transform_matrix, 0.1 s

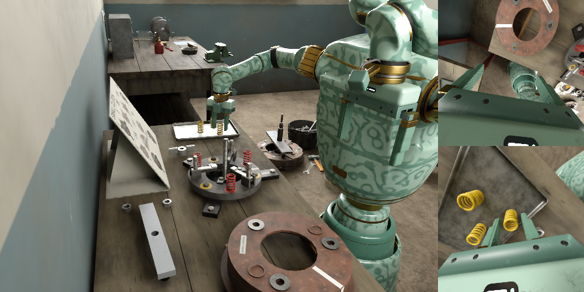R 319 -518 40, 0 -1 -100, -63 78 -1, 42. L 416 267 323, 0 0 -100, 0 -100 0, 110. Base. Camera 907 631 582, -41 -80 -44, -90 45 2
right matrix: -0.779 -0.627 0.003 0.319 -0.627 0.779 -0.012 -0.518 0.005 -0.011 -1.000 0.040; gripper: 0.042
left matrix: 1.000 0.001 0.000 0.416 0.001 -1.000 0.000 0.267 0.000 0.000 -1.000 0.323; gripper: 0.110
base: 0.000 0.000 0.000

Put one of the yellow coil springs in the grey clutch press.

right matrix: -0.777 -0.630 0.003 0.320 -0.630 0.777 -0.012 -0.517 0.005 -0.011 -1.000 0.040; gripper: 0.000
left matrix: 1.000 0.001 0.000 0.416 0.001 -1.000 0.000 0.268 0.000 0.000 -1.000 0.323
